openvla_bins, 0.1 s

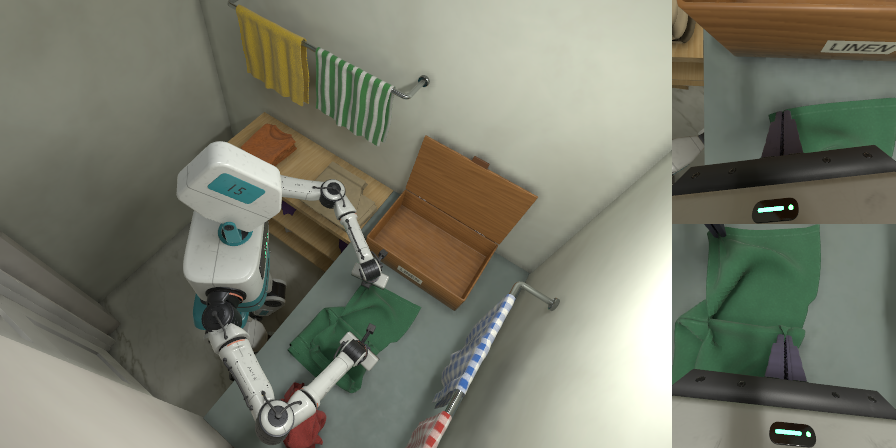R 106 444 1425, 22 25 94, 72 61 -33, 2. L 133 229 1578, 7 30 95, 90 40 -19, 2. Base. Camera 2303, 5 -51 -86

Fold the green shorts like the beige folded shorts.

132 124 129 128 128 128 0 131 125 129 127 131 133 0 128 128 128
